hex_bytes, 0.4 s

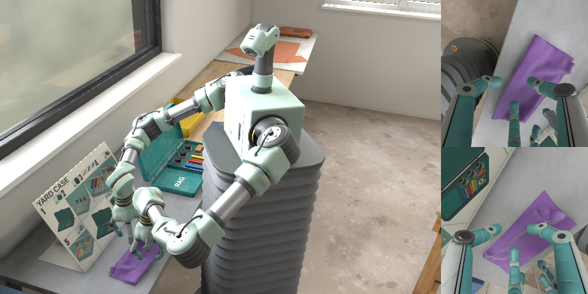R -293 1018 1054, 4 100 -1, 99 -4 -16, 49, tips 0 -33 147, 28 16 146, -28 17 146. L -207 1019 970, -4 100 1, -82 -3 -57, 50, tips 0 33 146, 29 -16 146, -29 -17 146. Base. Camera 1079, 2 52 86, 100 -4 0

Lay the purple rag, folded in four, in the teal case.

76181D80B7ED80394CA5E8008008008008008008008008007CF76F8047FD7FC792A51800800800800800800800800800800800800
